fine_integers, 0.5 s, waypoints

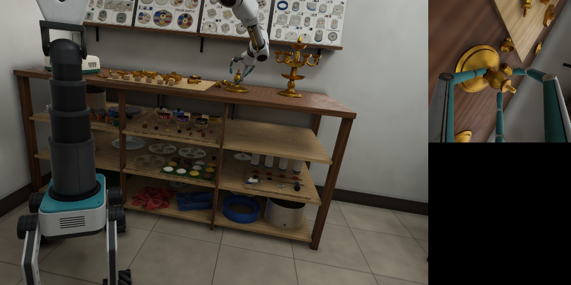R 277 -821 878, 74 -4 -67, 63 -29 72, 72, tips 0 -43 200, 36 21 199, -36 21 200. Base. Camera -1129 -148 1016, 87 -36 -33, -34 -93 10
27651,-82051,87750,20022,14546,8600,7167,0,-4318,19960,3577,2125,19914,-3626,2106,19968,0,0,0

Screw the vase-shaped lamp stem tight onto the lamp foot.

28081,-82290,88859,15892,24171,2087,7124,0,-4216,19958,3537,2097,19918,-3651,2123,19964,-10,3,0
